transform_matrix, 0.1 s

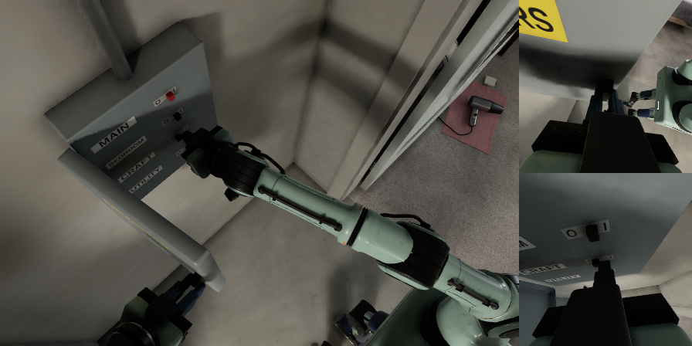R 657 55 1137, 82 -1 -58, -1 -100 0, 0. L 412 248 1173, 13 -76 -64, -98 -18 0, 15. Camera 281 223 1879, 27 -27 -92, -70 -72 1
right matrix: 0.576 -0.007 0.818 0.657 -0.001 -1.000 -0.008 0.055 0.818 0.003 -0.576 1.137; gripper: 0.000
left matrix: 0.113 -0.984 0.135 0.412 -0.631 -0.176 -0.756 0.248 0.768 0.000 -0.641 1.173; gripper: 0.015

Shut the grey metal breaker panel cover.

right matrix: 0.573 0.001 0.819 0.643 0.000 -1.000 0.001 0.052 0.819 0.000 -0.573 1.147
left matrix: 0.114 -0.984 0.136 0.413 -0.630 -0.177 -0.756 0.248 0.768 0.000 -0.641 1.173; gripper: 0.008
